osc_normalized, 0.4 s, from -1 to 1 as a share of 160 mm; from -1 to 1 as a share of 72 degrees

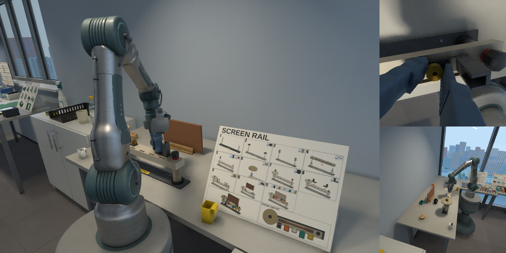R 309 242 141, -4 -19 -98, -17 -97 19, 25. Base. Camera -145 -645 588, 54 77 -34, 80 -59 -7

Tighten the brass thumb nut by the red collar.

[-0.054, 0.045, 0.005, -0.003, 0.001, -0.685, 0.68, 0.000, 0.000, 0.000]
